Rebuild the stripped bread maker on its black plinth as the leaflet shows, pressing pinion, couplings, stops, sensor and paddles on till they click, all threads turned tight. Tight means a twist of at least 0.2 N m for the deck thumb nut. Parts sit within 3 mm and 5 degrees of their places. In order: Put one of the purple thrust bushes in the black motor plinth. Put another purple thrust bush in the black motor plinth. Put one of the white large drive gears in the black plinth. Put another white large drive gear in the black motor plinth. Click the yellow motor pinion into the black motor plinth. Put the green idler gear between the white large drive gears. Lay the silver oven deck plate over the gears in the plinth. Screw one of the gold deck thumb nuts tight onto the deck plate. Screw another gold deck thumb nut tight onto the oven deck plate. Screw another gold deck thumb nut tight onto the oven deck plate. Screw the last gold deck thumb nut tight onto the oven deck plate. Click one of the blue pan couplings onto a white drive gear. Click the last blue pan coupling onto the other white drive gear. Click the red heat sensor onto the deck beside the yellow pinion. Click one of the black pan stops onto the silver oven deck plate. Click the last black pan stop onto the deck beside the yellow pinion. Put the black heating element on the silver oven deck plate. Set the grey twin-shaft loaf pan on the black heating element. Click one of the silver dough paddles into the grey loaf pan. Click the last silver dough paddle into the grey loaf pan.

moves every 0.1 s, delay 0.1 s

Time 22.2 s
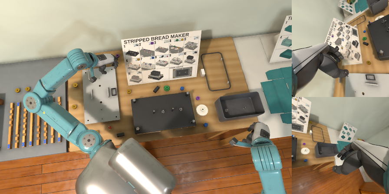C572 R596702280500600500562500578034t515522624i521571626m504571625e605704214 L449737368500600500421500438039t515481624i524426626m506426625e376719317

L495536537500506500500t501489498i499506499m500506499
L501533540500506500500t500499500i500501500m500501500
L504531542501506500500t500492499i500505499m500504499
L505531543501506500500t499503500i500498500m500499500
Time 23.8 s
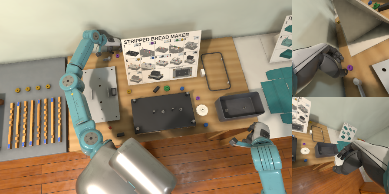C572 R596702280500600500562500578034t515522624i521571626m504571625e605704214 L451780419500600500408500461034t515477624i523429625m506429625e409731345

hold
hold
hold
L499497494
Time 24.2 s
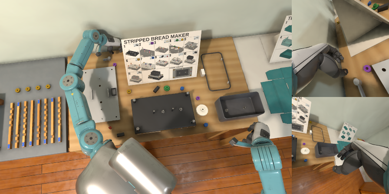C572 R596702280500600500562500578034t515522624i521571626m504571625e605704214 L452780419500600500408500461034t515477624i523429625m506429625e409731345

L497493487
L495491478
L495493473
L496503480
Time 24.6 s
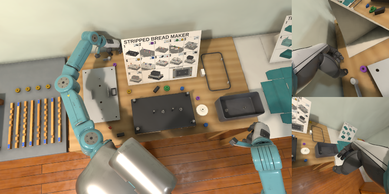C572 R596702280500600500562500578034t515522624i521571626m504571625e605704214 L450777413500600500408500461034t515477624i523429625m506429625e399729339

L498511491500500500500
L500510498
hold
hold
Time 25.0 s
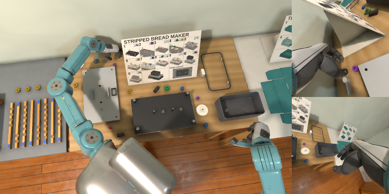C572 R596702280500600500562500578034t515522624i521571626m504571625e605704214 L450780409500600501408500461034t515478624i523429625m506429625e396729338

hold
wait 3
L499500498500502500500
L499499496500505500500
L498497493500509500500
